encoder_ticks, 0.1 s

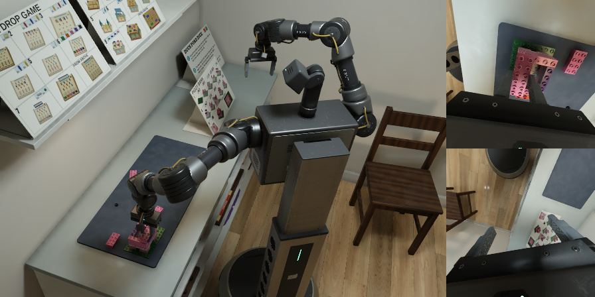R joints 155 -14 -132 84 -26 67 -155, 453 61 1298, 0 0 -100, 0 100 0, 110. L joints 77 140 -116 115 -54 -5 29, -38 630 897, 0 0 -100, 53 85 0, 31. Torso joints 786. Base. Camera -1102 649 2266, 73 -21 -66, -22 -97 6
3808,1888,542,2999,1756,2813,280,110,2921,3637,727,3356,1431,1996,2383,31,786,0,0,2048

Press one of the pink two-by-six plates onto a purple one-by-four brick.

3808,1887,542,2998,1756,2814,280,110,2927,3634,719,3351,1435,1992,2380,1,786,0,0,2048
